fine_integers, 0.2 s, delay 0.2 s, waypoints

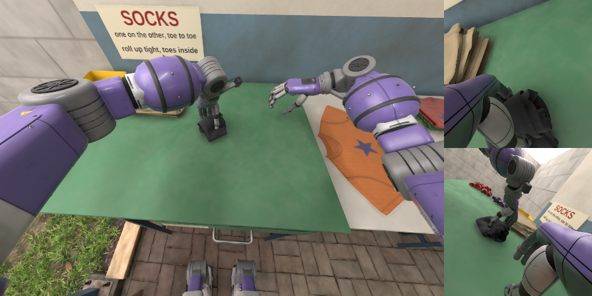R 601 -211 912, 9 36 -93, 23 90 37, 41, tips 15 19 124, 21 75 125, 4 75 125, -13 76 122. L 583 33 848, -27 -15 -95, -83 -46 31, 37, tips 15 -21 125, 21 -73 126, 4 -72 126, -13 -72 122. Base. Head 0 55. Camera 167 0 1276, 57 0 -82, 0 -100 0
60147,-21129,91189,3734,30138,5784,4126,1491,1888,12427,2127,7514,12538,365,7515,12549,-1261,7567,12199,58279,3293,84845,24625,-14478,-2327,3686,1513,-2090,12483,2101,-7337,12566,429,-7214,12554,-1267,-7232,12192,0,0,0,-12,9607

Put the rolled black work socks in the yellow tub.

60144,-21078,91184,3879,30093,5786,4123,1499,1869,12428,2121,7426,12534,370,7425,12541,-1256,7482,12195,58001,3117,84893,24569,-14453,-2364,2380,1513,-2931,12483,2100,-6666,12566,429,-6632,12551,-1267,-6604,12191,-5,-12,-5,-12,9612
